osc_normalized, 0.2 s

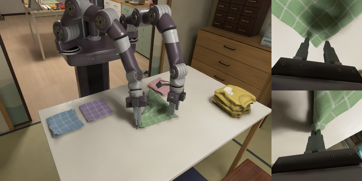R 538 -36 809, 52 -19 -84, 61 77 20, 2. L 564 165 818, 6 2 -100, -41 91 0, 42. Base. Camera 1063 -414 1420, -69 47 -56, 54 84 4

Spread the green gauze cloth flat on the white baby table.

[0.000, 0.000, 0.000, 0.000, 0.000, 0.000, 1.00, 0.020, -0.016, -0.009, 0.000, 0.002, -0.211, 0.15, 0.000, 0.000, 0.000]
